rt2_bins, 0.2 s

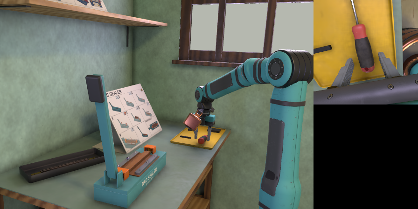R 520 -271 834, 0 0 -100, -97 -26 0, 55. Camera -184 1004 1305, 61 -77 -21, -78 -63 3

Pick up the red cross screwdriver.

0 128 128 122 128 128 128 126
